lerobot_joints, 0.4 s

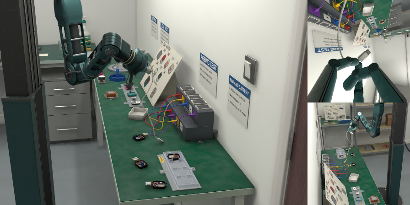R joints 47 1 130 56 -110 -127, 356 -9 357, 21 91 -34, -74 38 56, 7, tips 0 -8 146, -18 -11 98, -5 3 148. Torso joints 836. Base. Camera 383 -1556 775, 1 94 -35, 100 -1 1
{"j1.pos": 47.4, "j2.pos": 1.3, "j3.pos": 130.0, "j4.pos": 55.7, "j5.pos": -110.0, "j6.pos": -127.3, "grip.pos": 4, "thumb_x.pos": 0.0, "thumb_y.pos": -8.1, "thumb_z.pos": 146.5, "index_x.pos": -18.4, "index_y.pos": -10.6, "index_z.pos": 98.5, "middle_x.pos": -4.7, "middle_y.pos": 2.7, "middle_z.pos": 147.7, "t1.pos": 835.6, "forward.pos": 0.0, "left.pos": 0.0, "turn_left.pos": 0.0}

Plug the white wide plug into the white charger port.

{"j1.pos": 47.6, "j2.pos": 1.2, "j3.pos": 130.1, "j4.pos": 55.8, "j5.pos": -110.1, "j6.pos": -127.3, "grip.pos": 2, "thumb_x.pos": 0.0, "thumb_y.pos": 2.0, "thumb_z.pos": 139.2, "index_x.pos": -18.6, "index_y.pos": -10.8, "index_z.pos": 99.2, "middle_x.pos": 6.3, "middle_y.pos": -3.7, "middle_z.pos": 140.5, "t1.pos": 835.6, "forward.pos": 0.2, "left.pos": 0.0, "turn_left.pos": 0.0}
